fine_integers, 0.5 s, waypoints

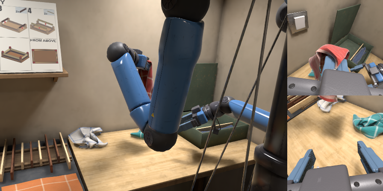R 402 -49 146, 54 65 -53, 77 -64 0, 94. L 485 99 399, 55 -78 -31, -82 -58 0, 7. Base. Camera -424 577 549, 85 -45 -26, -45 -89 5
40229,-4948,14553,-22058,-10333,-12248,9400,48522,9936,39874,19364,-10019,14026,694,0,0,0

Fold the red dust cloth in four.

40253,-4940,14576,-22058,-10334,-12248,9400,48522,9938,39879,19363,-10041,14015,787,0,7,0
